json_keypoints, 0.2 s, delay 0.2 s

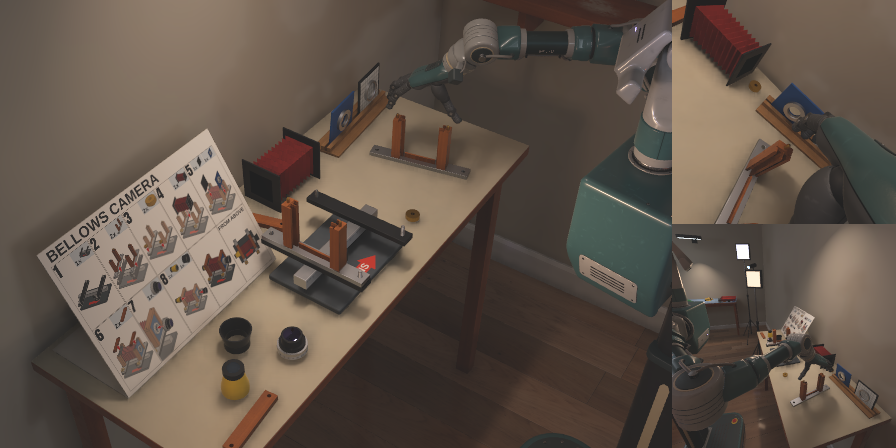R 631 -180 139, 0 0 -100, 94 34 0, 96, tips 14 -30 114, 21 122 115, 4 122 115, -13 123 111, -28 116 93. Base. Camera -349 1142 1293, 51 -54 -67, -73 -68 0
{"arm": {"points": [631.2, -180.3, 258.7, 576.8, -200.3, 138.7, 685.8, -160.6, 138.7], "thumb": [13.7, -29.6, 113.5], "index": [20.9, 122.1, 114.6], "middle": [4.0, 121.8, 115.2], "ring": [-12.8, 123.0, 110.6], "little": [-28.0, 116.2, 93.1]}, "base": [0.0, 0.0, 0.000]}

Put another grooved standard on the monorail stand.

{"arm": {"points": [631.0, -179.9, 252.9, 576.4, -199.9, 133.0, 685.5, -160.3, 132.9], "thumb": [14.8, -33.5, 108.3], "index": [20.9, 126.4, 109.5], "middle": [4.0, 127.8, 110.6], "ring": [-12.8, 128.4, 107.0], "little": [-29.8, 122.0, 86.6]}}
